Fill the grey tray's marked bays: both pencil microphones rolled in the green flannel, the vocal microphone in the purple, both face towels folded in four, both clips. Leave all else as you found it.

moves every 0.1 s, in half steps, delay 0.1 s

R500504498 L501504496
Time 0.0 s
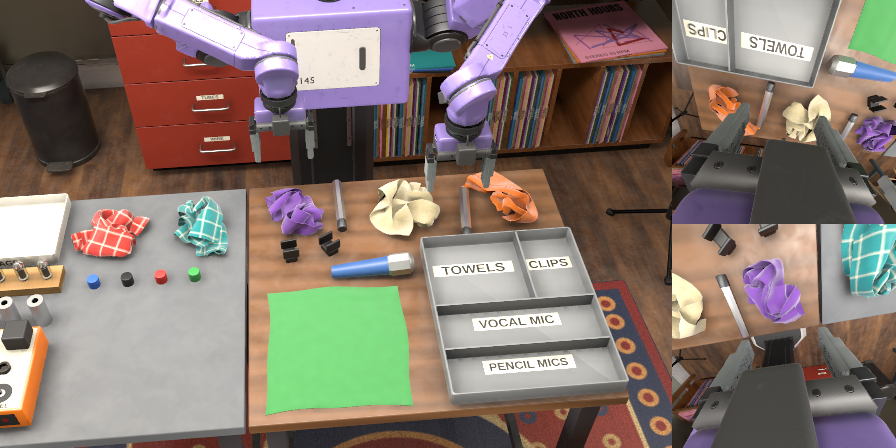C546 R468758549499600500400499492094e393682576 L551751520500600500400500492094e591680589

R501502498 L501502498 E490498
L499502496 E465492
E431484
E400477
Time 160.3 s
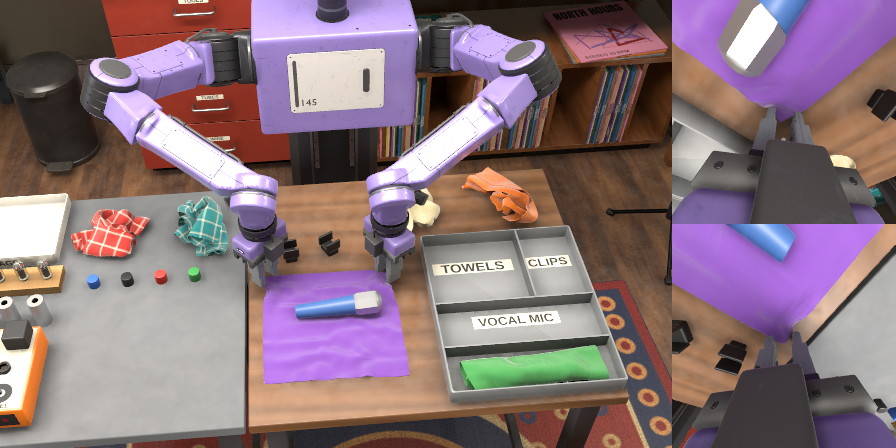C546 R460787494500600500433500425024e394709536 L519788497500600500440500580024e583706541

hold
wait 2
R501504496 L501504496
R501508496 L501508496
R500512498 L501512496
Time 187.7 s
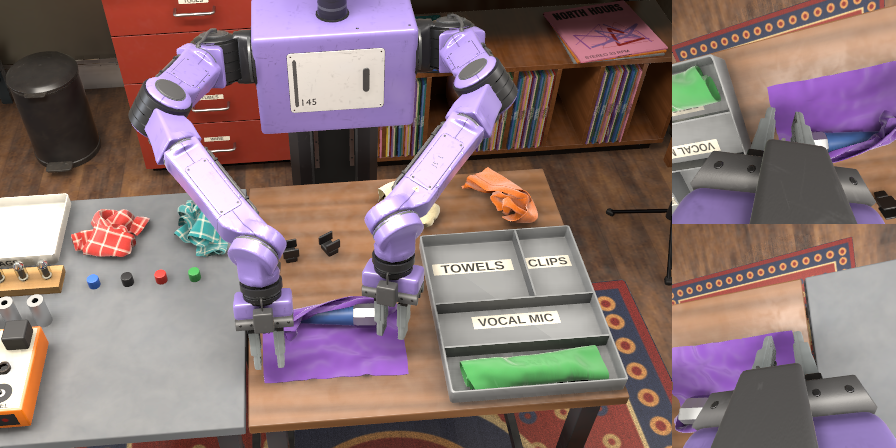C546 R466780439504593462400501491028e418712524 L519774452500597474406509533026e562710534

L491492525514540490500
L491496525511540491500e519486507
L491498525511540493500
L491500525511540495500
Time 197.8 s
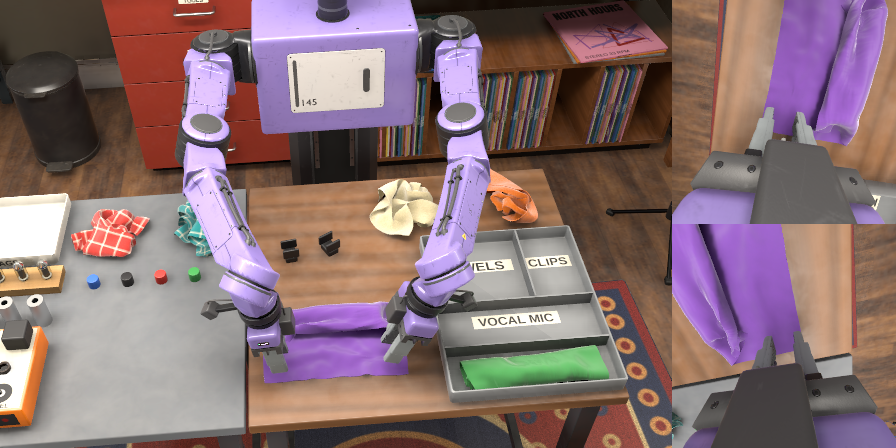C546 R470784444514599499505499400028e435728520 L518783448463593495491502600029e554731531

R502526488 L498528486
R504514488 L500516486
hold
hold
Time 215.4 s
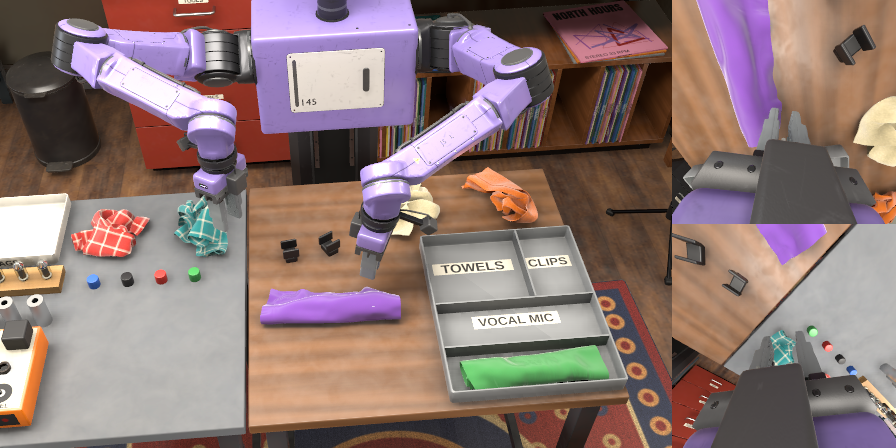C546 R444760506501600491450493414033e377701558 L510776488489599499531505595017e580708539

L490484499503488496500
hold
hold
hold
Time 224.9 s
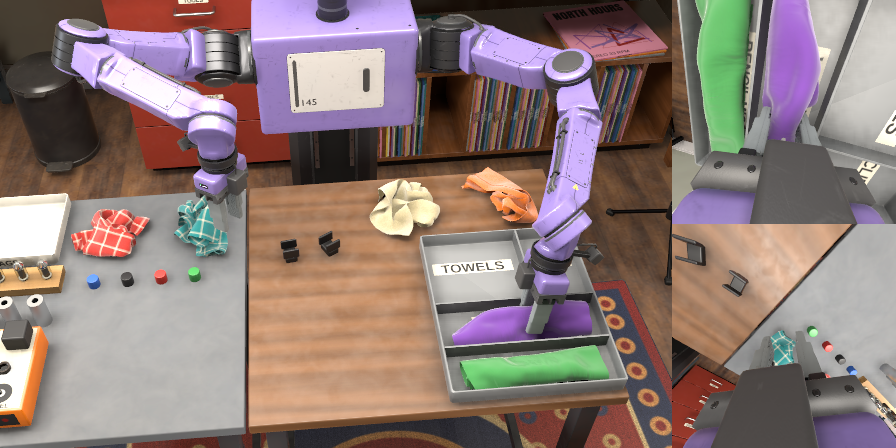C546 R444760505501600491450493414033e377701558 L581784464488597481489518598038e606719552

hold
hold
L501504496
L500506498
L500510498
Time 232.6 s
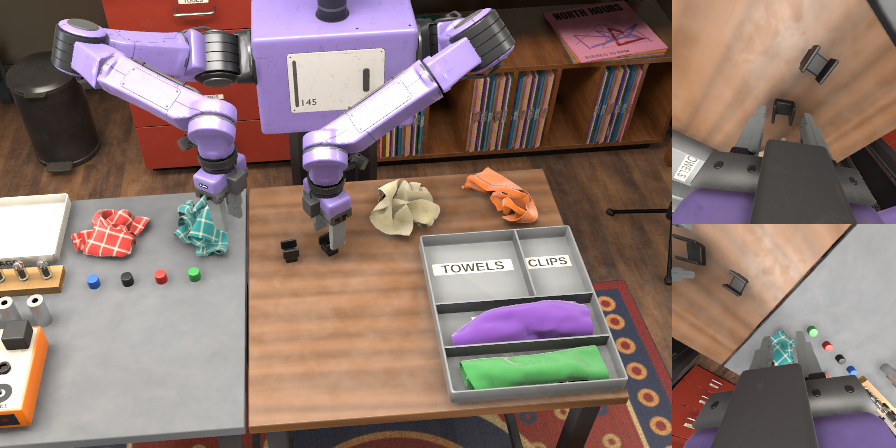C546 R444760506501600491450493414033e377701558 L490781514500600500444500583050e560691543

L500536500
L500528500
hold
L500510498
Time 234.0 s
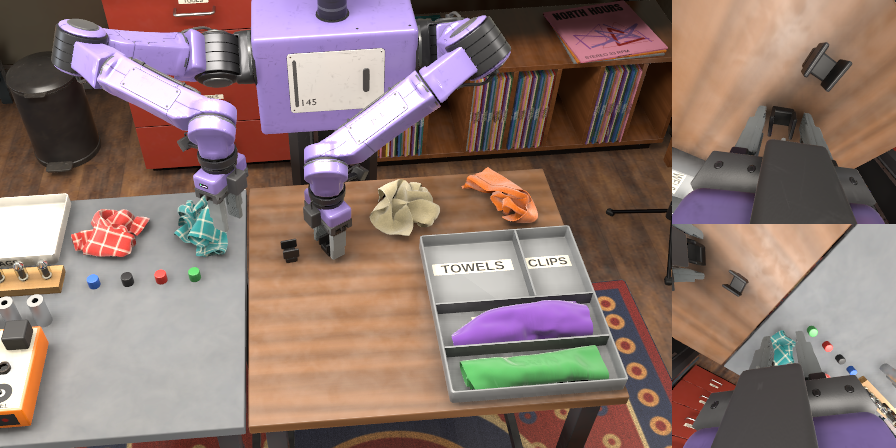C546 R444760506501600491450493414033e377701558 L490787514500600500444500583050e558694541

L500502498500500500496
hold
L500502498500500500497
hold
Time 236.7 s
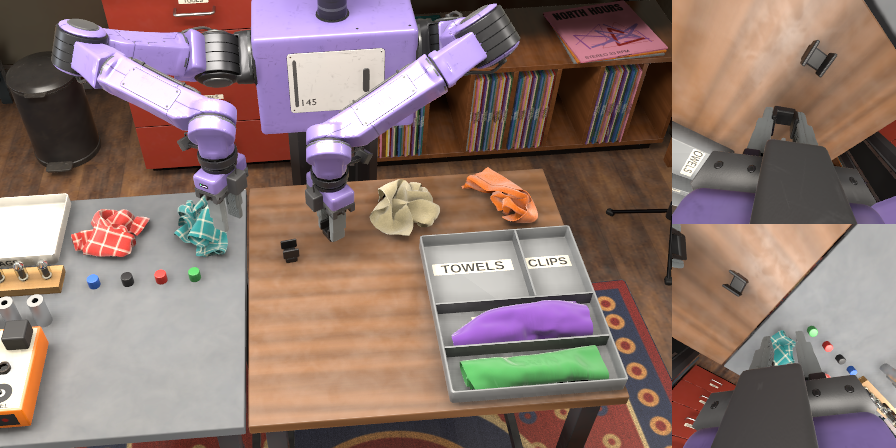C546 R444760506501600491450493414033e377701558 L492775514500600500446500584032e562690544

L569468479502512498500
L588476476502514500500
L607480472502514500500e594498533
L621482470500516500500e602504538
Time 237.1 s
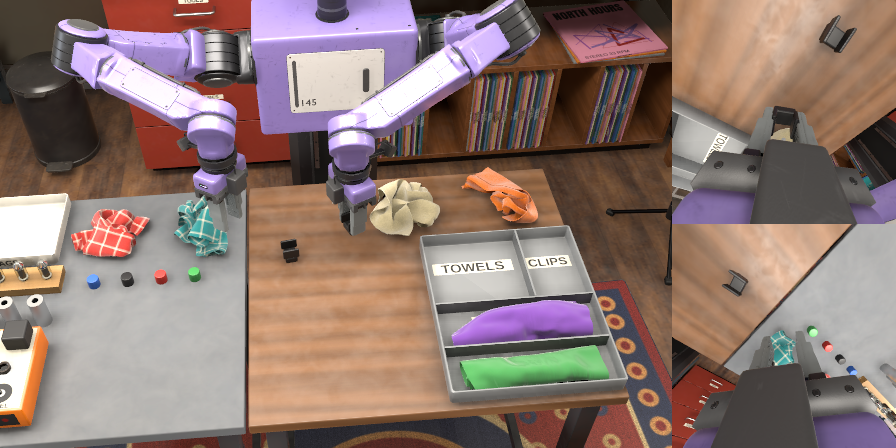C546 R444760505501600491450493414033e377701558 L502769511500600500451500587032e571688548

L629486469500516500500e605510544
L634488468500518498500e600514550
L634492468500518498500e594520551
L632494467500516498500e588524552
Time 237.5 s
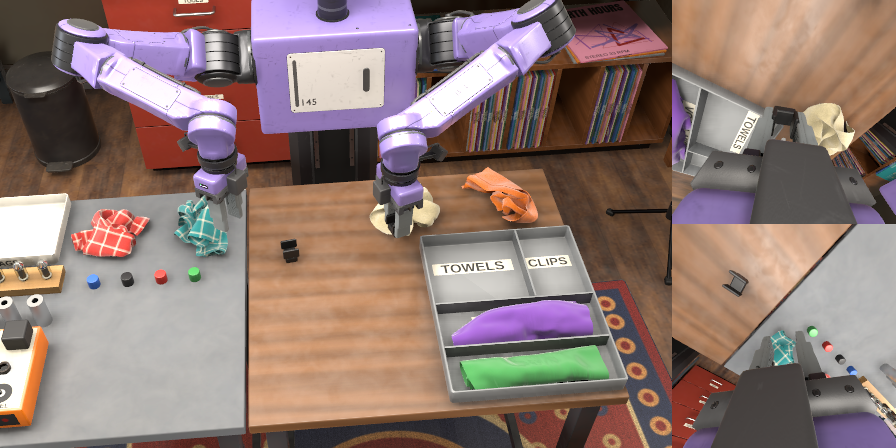C546 R444760505501600491450493414033e377701558 L523766507499600500459500591032e588691553

L627498469500516498500
L623502470500514498500
L625504471500514498500
L627506469500514500500
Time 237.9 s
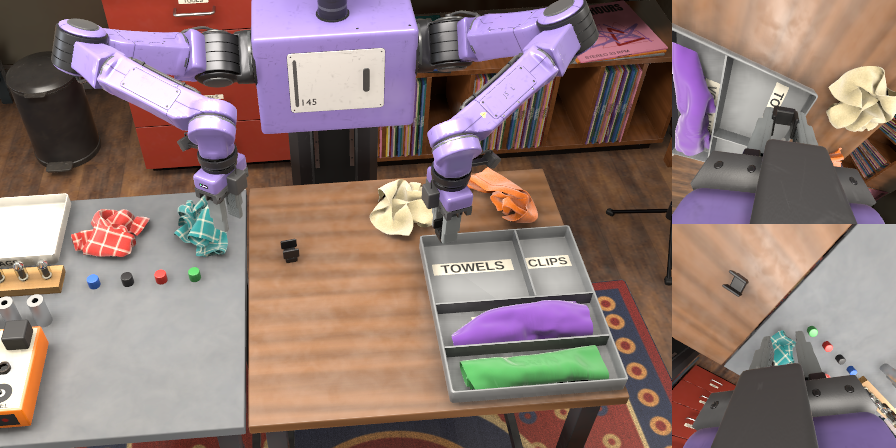C546 R444760506501600491450493414033e377701558 L547765501500600500469500595032e601696560

L633510470500516500500e562538551
L638512468500516500500e556540548
L635516470500514498500e548540545
L631516471500514498500e541536540
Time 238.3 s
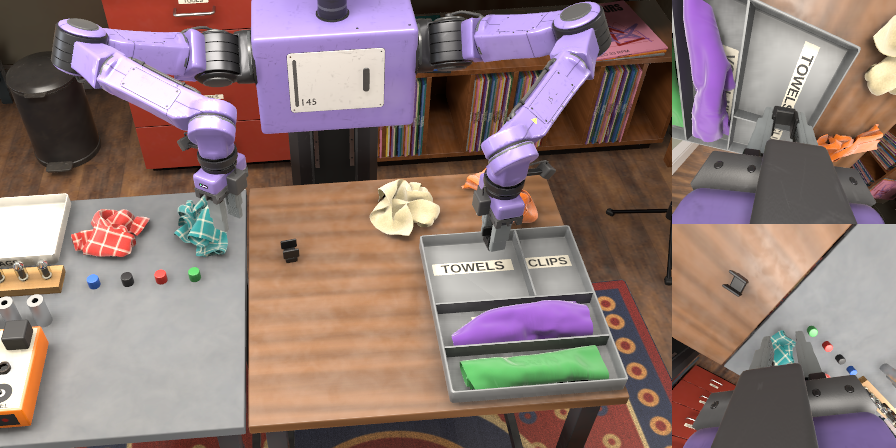C546 R444760506501600491450493414033e377701558 L570766497499600500478500597032e610702566

L619518474500512498500
L606520476500512498500
L588524480500510498500
L569528483500508498500
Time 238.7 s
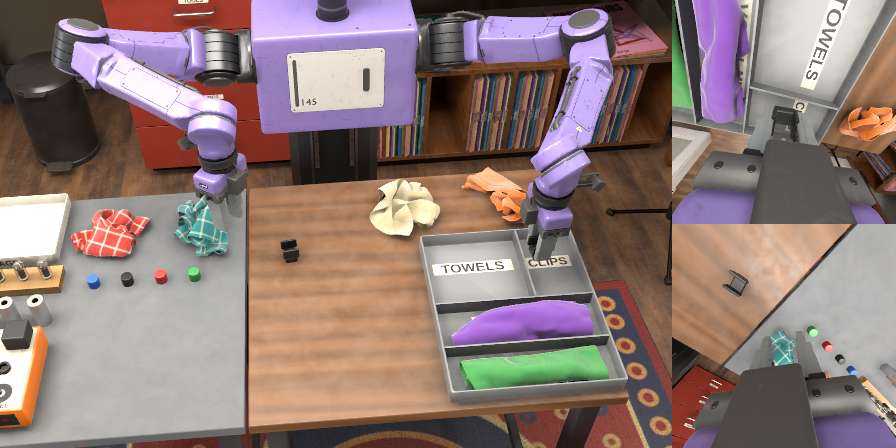C546 R444760506501600491450493414033e377701558 L590769493500600500485500599032e615708569

L548546488500506500500
L532566490500504500500
L519580493500504500500
L511580493
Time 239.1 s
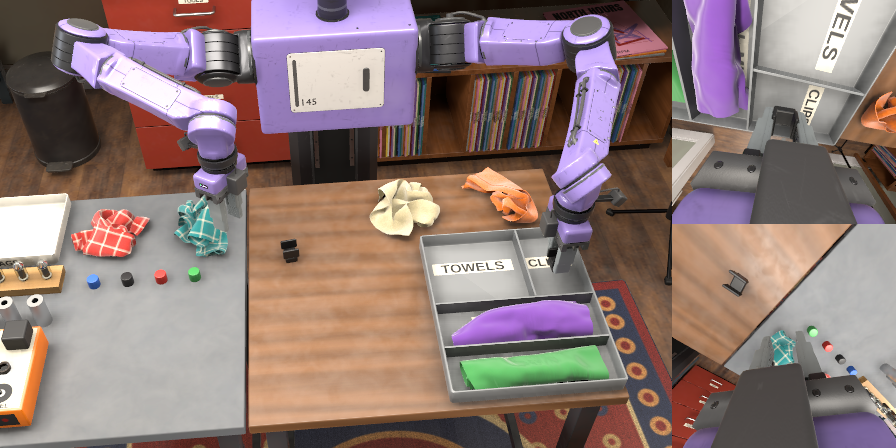C546 R444760506501600491450493414033e377701558 L598776491500600500489500599032e616711569

L506558497
hold
hold
hold
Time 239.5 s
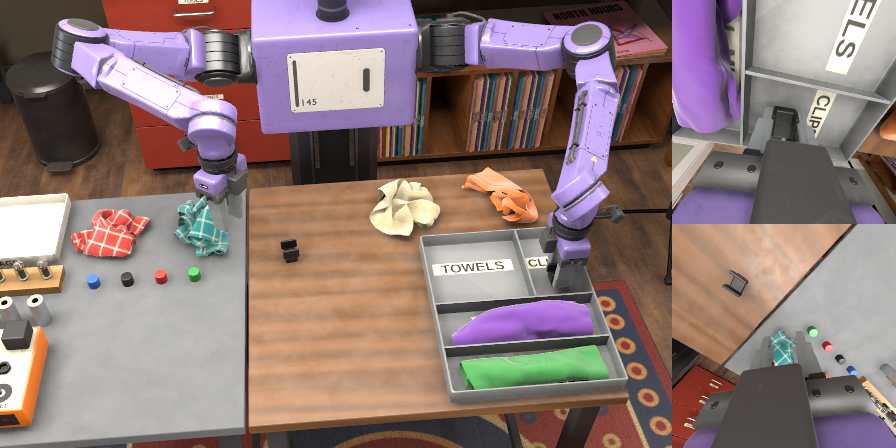C546 R444760505501600491450493414033e377701558 L599785491500600500490500599032e617714568

L501504496
hold
L501506496
L501508496
Le511506520
L501510496
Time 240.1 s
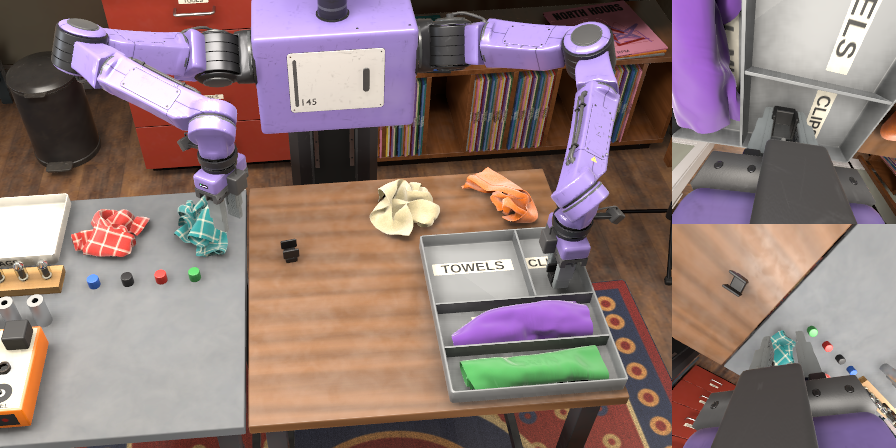C546 R444760506501600491450493414033e377701558 L599785491500600500490500599032e617714568

hold
hold
L501504496
R501504496
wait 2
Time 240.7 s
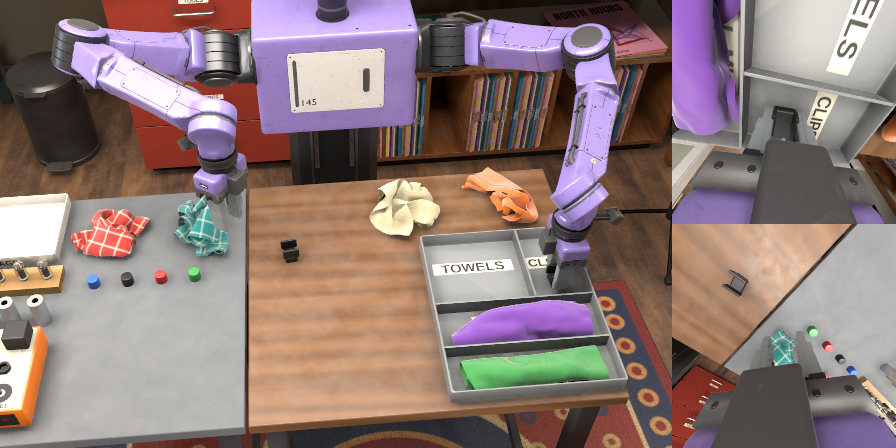C546 R444760506501600491450493414033e377701558 L599786491500600500490500599032e617715568

hold
hold
L501504496500500500514
hold
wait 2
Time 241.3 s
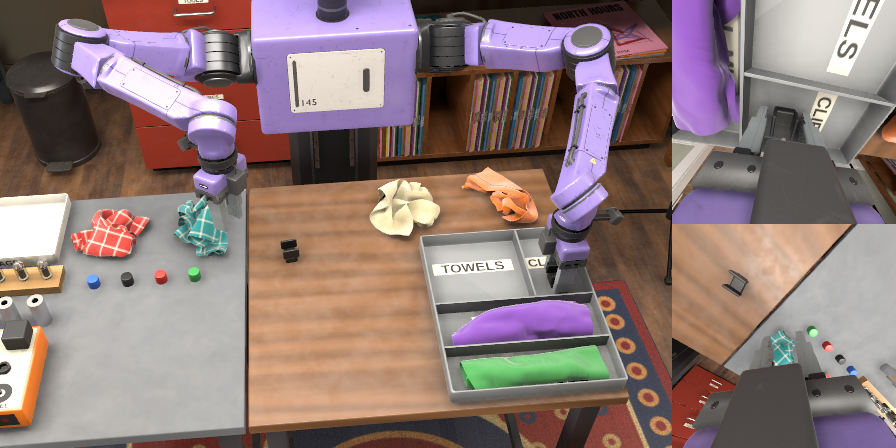C546 R444760505501600491450493414033e377701558 L599786491500600500490500599046e617715568

L502502498
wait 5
L503504496
hold
hold
hold
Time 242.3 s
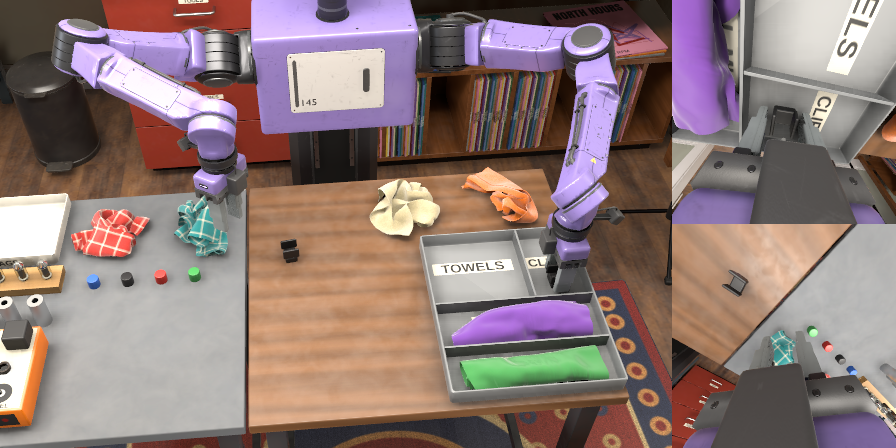C546 R444760505501600491450493414033e377701558 L599786491500600500490500599046e617715568

L501476496
L498448498500500500503
L496424497
L492422501
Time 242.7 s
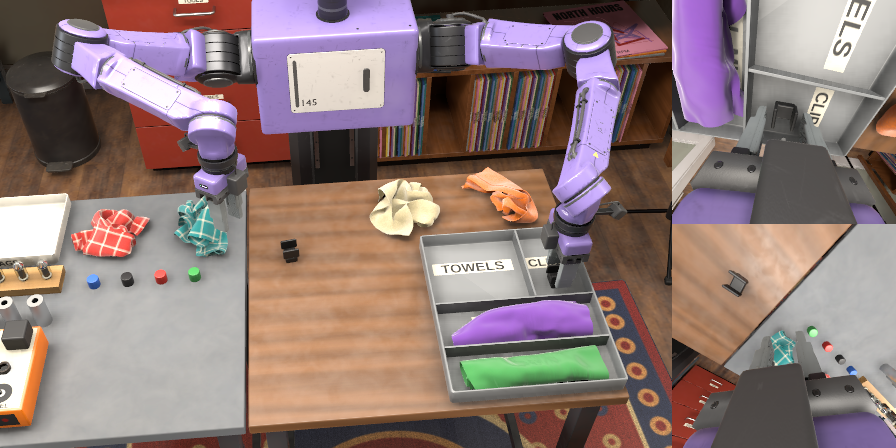C546 R444760505501600491450493414033e377701558 L599781491500600500490500599049e617714569

L482438502
L469458504
L449474505
L432480507502498500500
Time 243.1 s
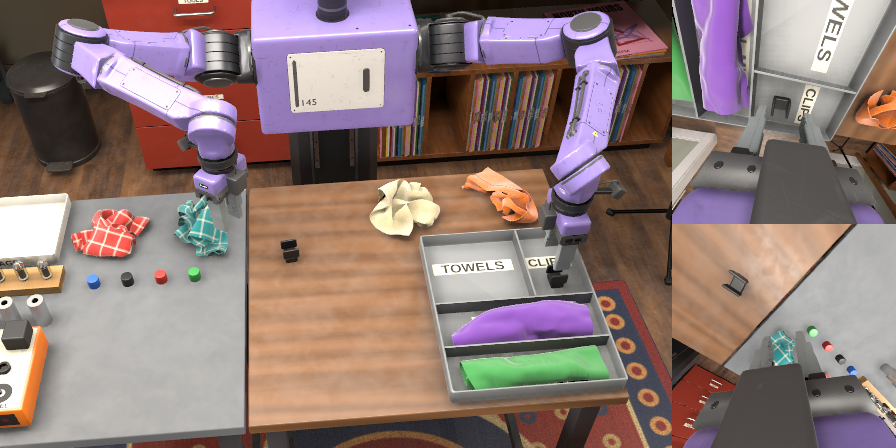C546 R444760506501600491450493414033e377701558 L596771492500600500490500599049e616710570

L414482511e495480505
L399484513500496500500e490478499
L385486515500496500500e485472494
L377488514500496500500e477466489
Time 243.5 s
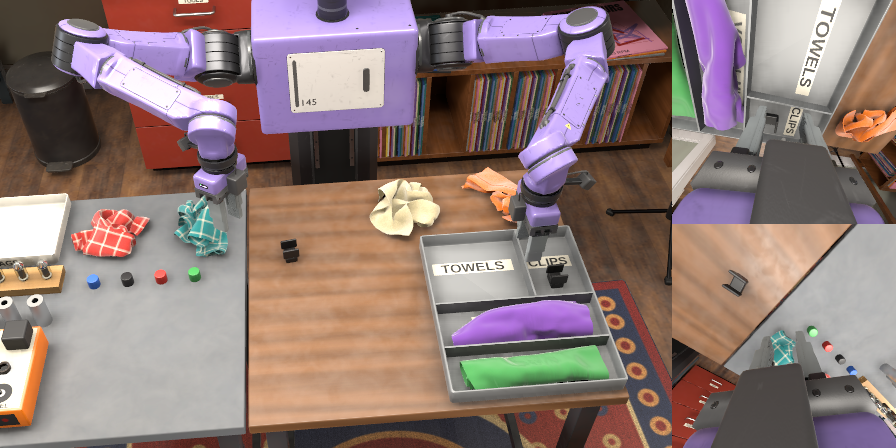C546 R444760505501600491450493414033e377701558 L581767494501600500488500599049e614706569

L371490517500496502500e468462482
L367492516502496502500e461460479
L367492516502496502500e455460474
L367496516502496500500e449460471
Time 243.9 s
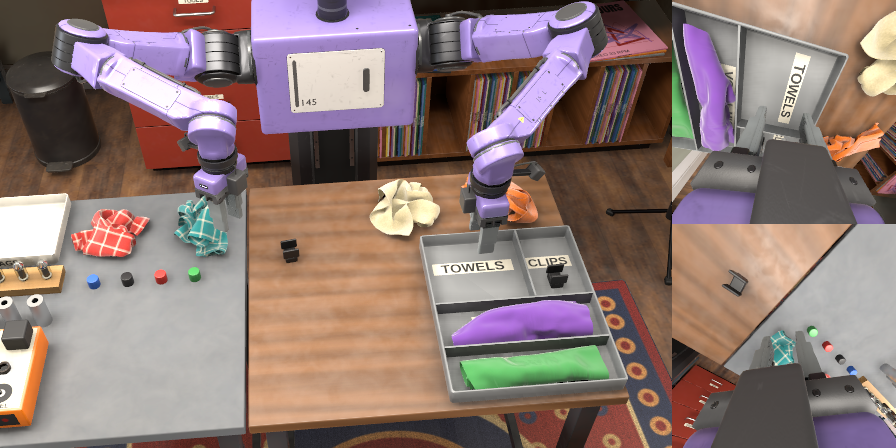C546 R444760506501600491450493414033e377701558 L559764497500600500486500599049e607701563

L373498517500496500500e447462473
L377500516e443466472
L383502514500496502500
L383504514
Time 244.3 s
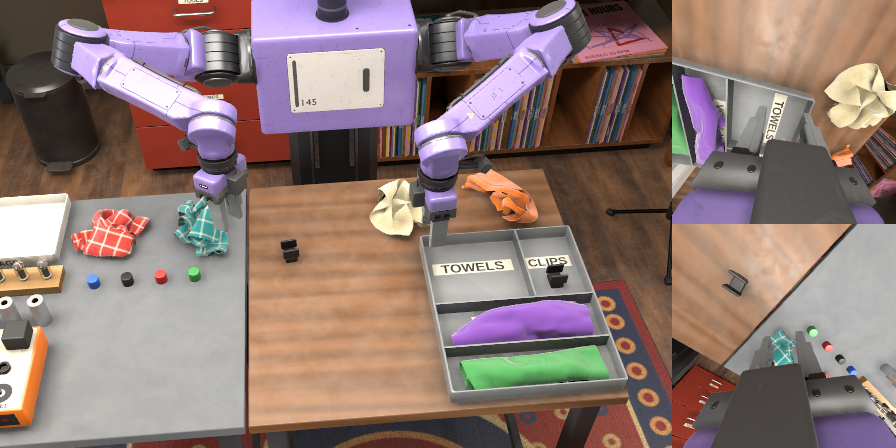C546 R444760505501600491450493414033e377701558 L537763501501600500483500599049e597695556

L379506514
L375508513500498500500e421476471
L371510515500496500500e415480472
L369514517e411484474
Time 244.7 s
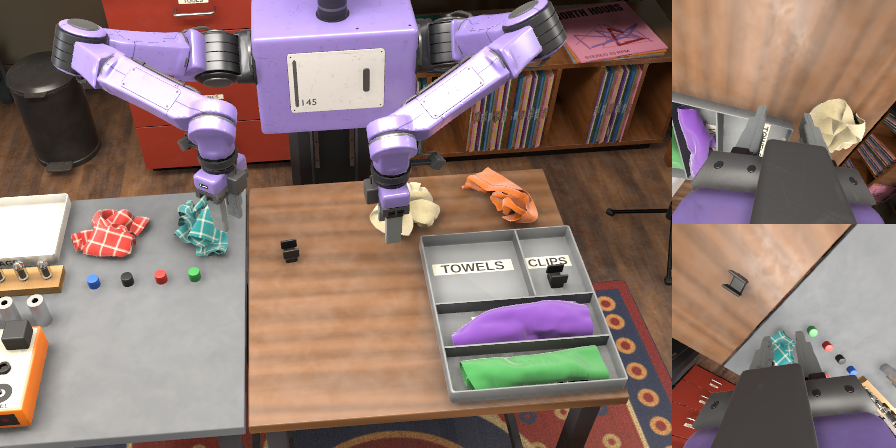C546 R444760506501600491450493414033e377701558 L516764503501600500482500598049e584691550

L371516515e406486479
L375518515500498502500e405490483
L381520514e409496488
L387520513500498502500e413500490
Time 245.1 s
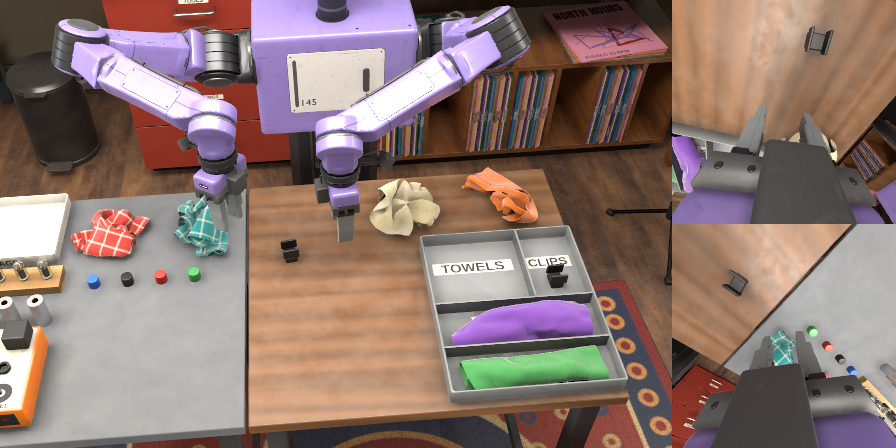C546 R444760505501600491450493414033e377701558 L495766507501600500480500598049e567691544

L402524511500498502500e420504493
L414524509500496502500e430504497
L435528505
L451534503
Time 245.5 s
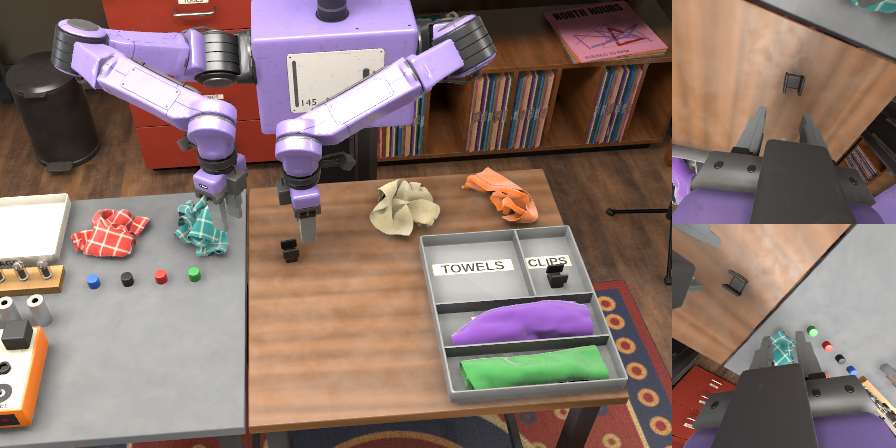C546 R444760505501600491450493414033e377701558 L480769509501600500479500598049e552693542

L466556501
L476574499500498500500
L484584500
L488578498e485522492
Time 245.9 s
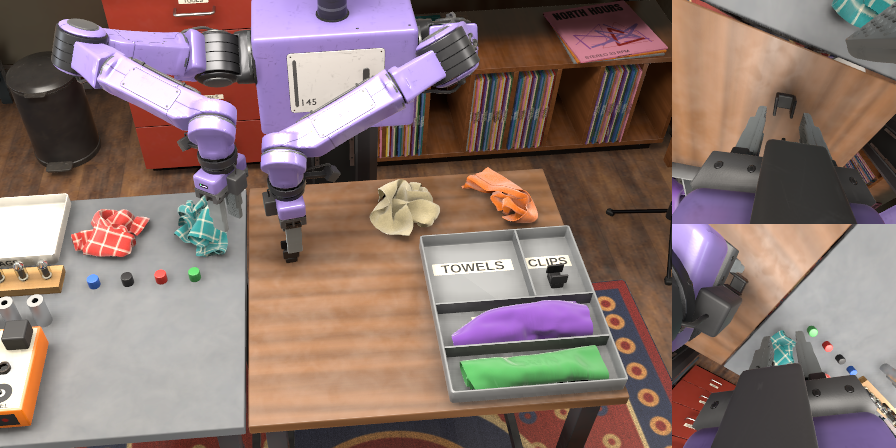C546 R444760506501600491450493414033e377701558 L473777510500600500478500597049e545697540

L494554499
hold
hold
hold
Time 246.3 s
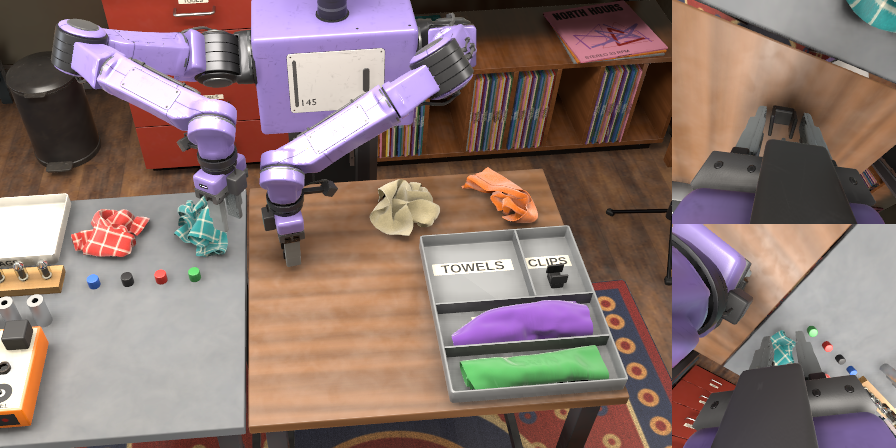C546 R444760505501600491450493414033e377701558 L471787510500600500477500597049e543702538

hold
hold
L499502496
hold
hold
L498502498
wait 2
L498502498500500500497
L498502498500500500496
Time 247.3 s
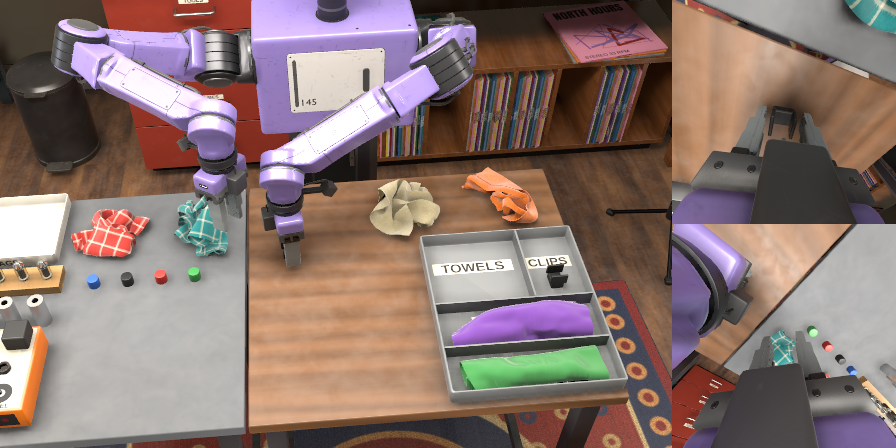C546 R444760505501600491450493414033e377701558 L471787510500600500477500597049e543702538

L500502498500500500497
hold
L501504496500500500497
hold
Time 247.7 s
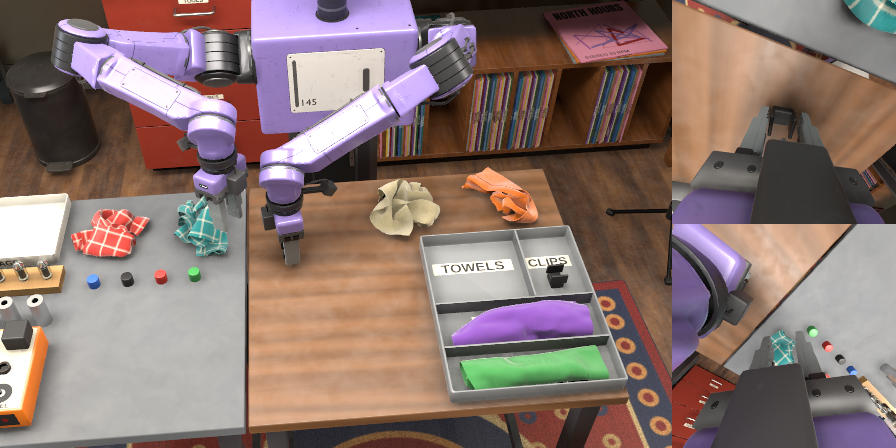C546 R444760505501600491450493414033e377701558 L471787510500600500477500597043e543702538

L499504496500500500497
hold
L498502498500500500497
hold
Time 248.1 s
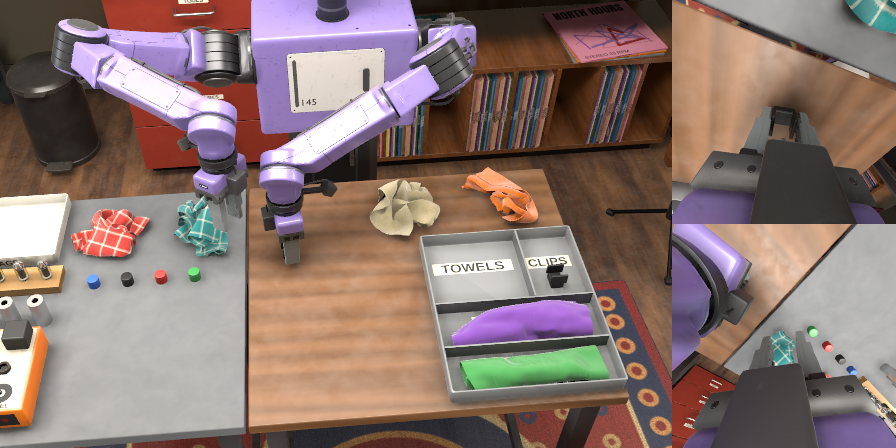C546 R444760505501600491450493414033e377701558 L471787510500600500477500597037e542702538

L500504498500500500497
hold
L500504498500500500497
hold
hold
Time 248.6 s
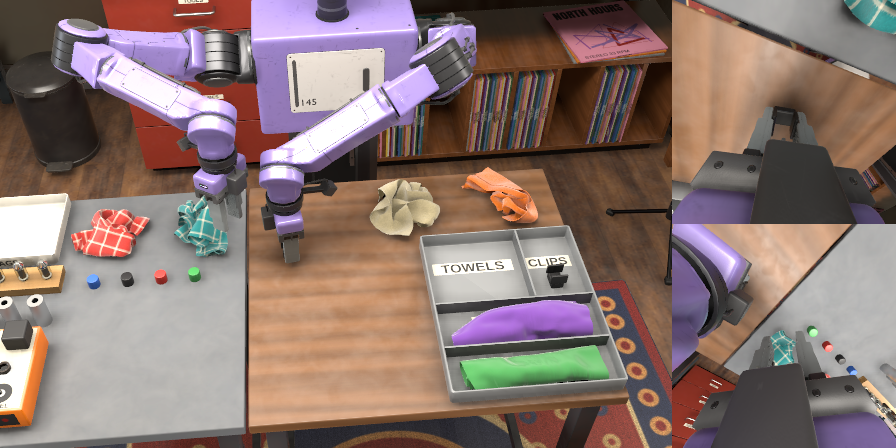C546 R444760506501600491450493414033e377701558 L471787510500600500477500597032e542702538

L500504498502500500496
L500504498502500500508
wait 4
L503476496
L506448497
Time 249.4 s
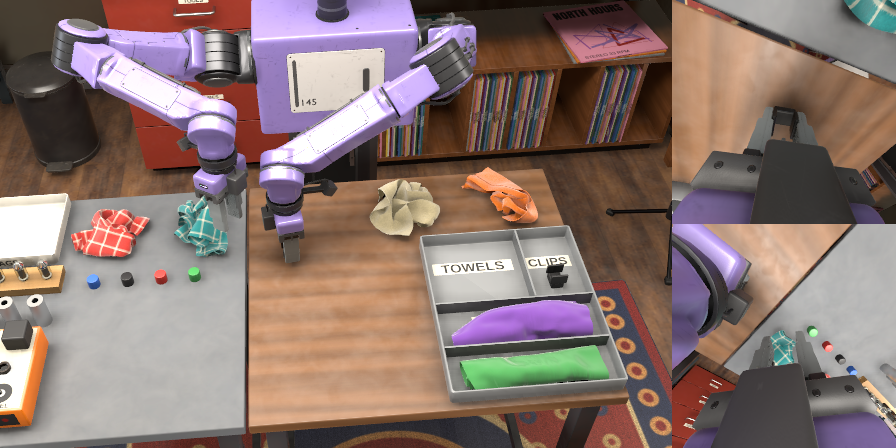C546 R444760506501600491450493414033e377701558 L471787510500600500477500597032e543702538

L513424496498500502500
L520424499e535450523
L533438498500502500500
L547456498
